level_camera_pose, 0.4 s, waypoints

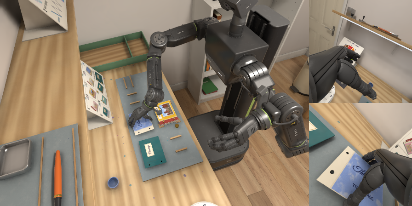R -142 927 640, -2 100 0, -94 -2 -33, 81, tips 13 -21 98, 17 94 102, 3 95 102, -11 94 100, -24 87 86. L 142 537 337, -85 41 33, 39 8 92, 81, tips 13 10 103, 18 -89 104, 3 -90 105, -11 -90 102, -24 -88 86. Base. Camera 946, -6 76 64, 100 7 0
R464732410498600500406498467081t500500500i500500500m500500500r500500500l500500500 L536634334415541533539508592081t500500500i500500500m500500500r500500500l500500500 B500500500

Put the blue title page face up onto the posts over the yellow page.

R464731410498600500406498467081t500503501i500494502r500498501
